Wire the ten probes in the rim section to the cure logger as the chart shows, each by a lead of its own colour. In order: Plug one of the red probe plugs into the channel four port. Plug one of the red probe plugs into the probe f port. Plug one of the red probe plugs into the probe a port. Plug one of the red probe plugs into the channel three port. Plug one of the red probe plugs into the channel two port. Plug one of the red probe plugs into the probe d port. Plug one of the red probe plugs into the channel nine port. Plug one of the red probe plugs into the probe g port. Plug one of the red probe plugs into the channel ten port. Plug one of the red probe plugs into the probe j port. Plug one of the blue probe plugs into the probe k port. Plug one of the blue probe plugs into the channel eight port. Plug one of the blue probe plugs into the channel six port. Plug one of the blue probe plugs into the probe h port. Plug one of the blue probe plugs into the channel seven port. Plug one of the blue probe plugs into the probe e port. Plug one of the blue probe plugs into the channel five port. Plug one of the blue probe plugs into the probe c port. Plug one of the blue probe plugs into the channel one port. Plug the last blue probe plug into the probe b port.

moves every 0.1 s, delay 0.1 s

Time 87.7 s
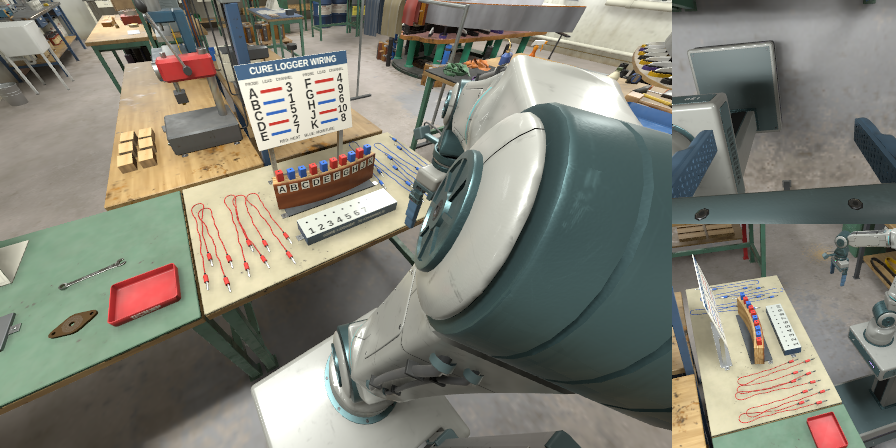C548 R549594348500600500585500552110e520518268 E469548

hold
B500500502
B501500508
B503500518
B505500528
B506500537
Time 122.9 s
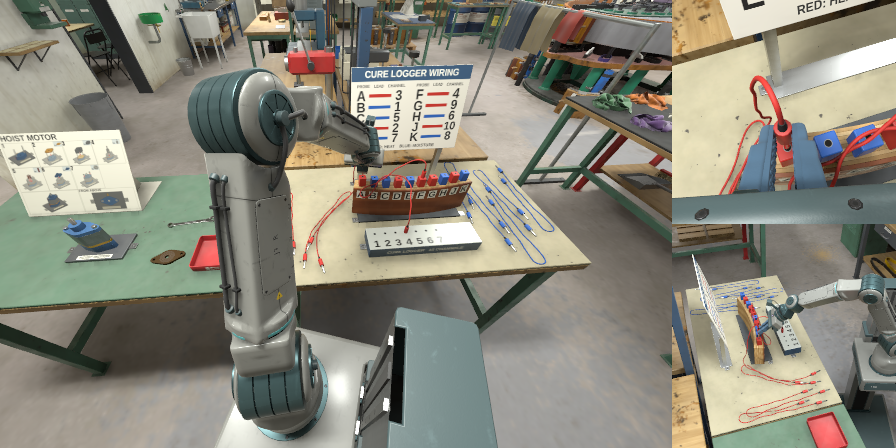C547 R520613428510570571599500486012e471529323 E423547

R499510500
R500512500
R500516499
R500517499
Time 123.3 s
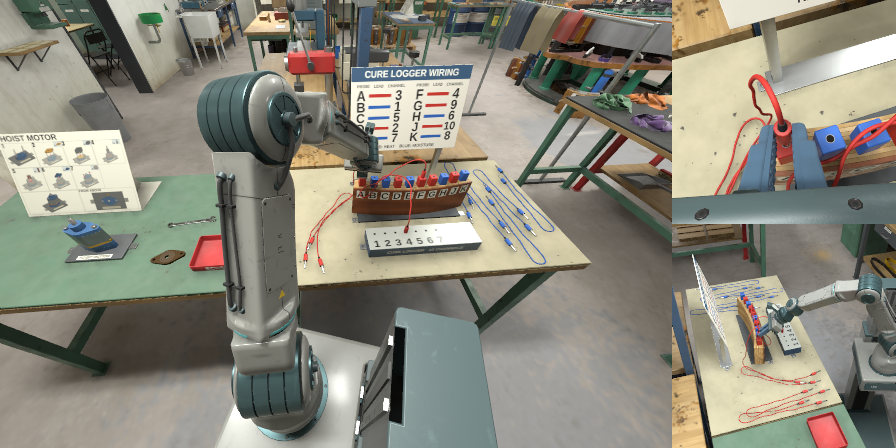C547 R520617429510569571599500486012e472530325 E423547

R500521499
R500522499
R500521499
R500512499497501500500
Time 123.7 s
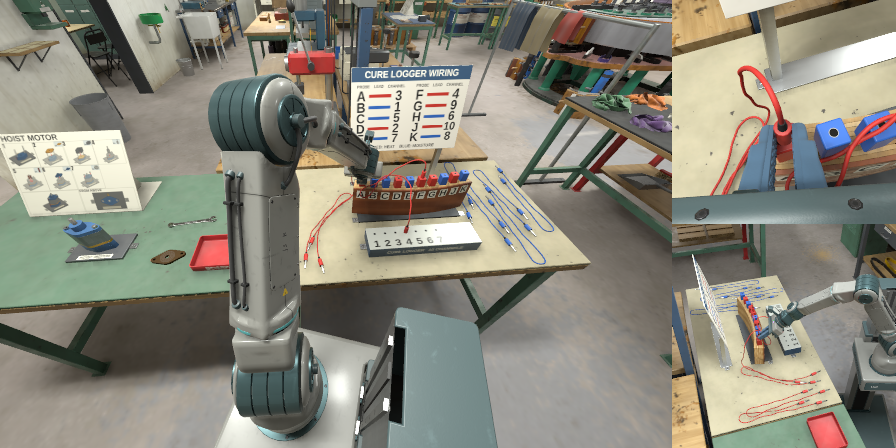C547 R520622429510567573599500486012e474531327 E423547

R500506498
R500501498
R500500498
hold
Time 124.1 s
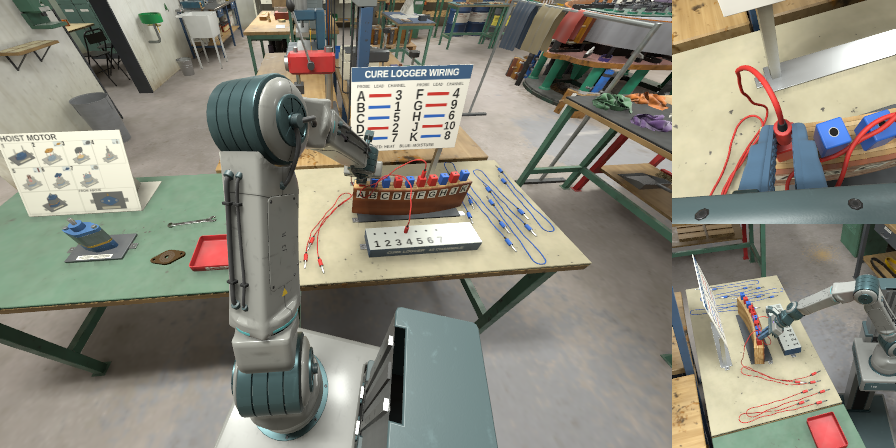C547 R520622429511569571599500486012e473531327 E423547

hold
R500500499499500500510
hold
hold
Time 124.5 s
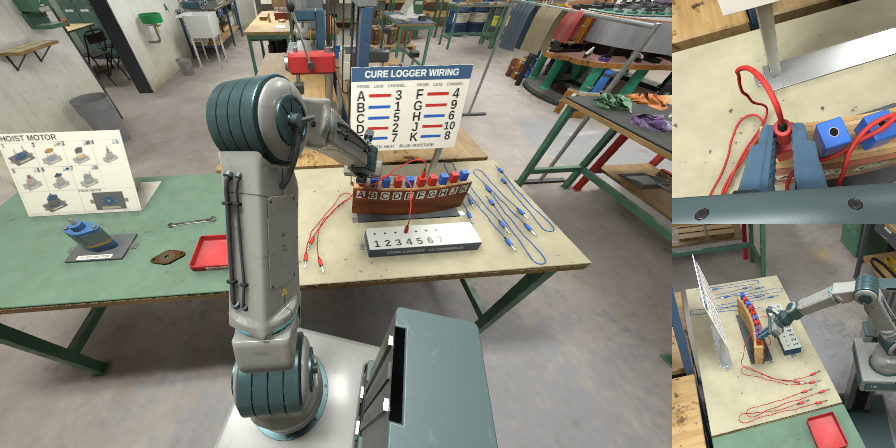C547 R520622429511570571599500486022e473531327 E423547

R500500499
R500499498
R498495489
R496491479499499501500
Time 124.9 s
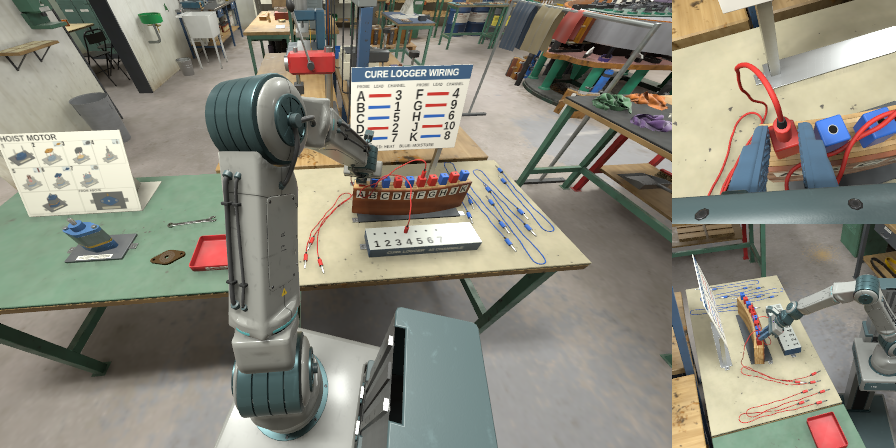C547 R520621426511570571599500486022e473530325 E423547

R495487470496495503500
R494487467492491505500
R493490466489488505500
R491493466487487505500
